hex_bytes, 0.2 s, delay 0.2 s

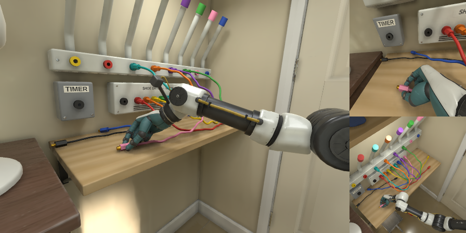R -132 185 464, -55 73 -41, -56 4 83, 4, tips 15 33 124, 19 60 125, 6 45 63, -10 42 56, -22 42 51. Base. Camera 979, 1 20 98, 100 -3 0

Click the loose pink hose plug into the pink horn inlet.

85B8007A8800800800FFF8008008008008008008008007F180080080080280C7F9800800800
